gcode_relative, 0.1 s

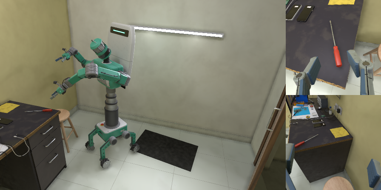R 387 -458 363, 90 25 -37, 19 -97 -18, 116. L 605 -58 158, 67 -37 -64, -49 -87 -1, 52. Base. Camera 1023 1705 1018, -59 -68 -44, -77 63 6

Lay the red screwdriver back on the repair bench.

T2 G91 G1 X-0.9 Y0.0 Z0.9
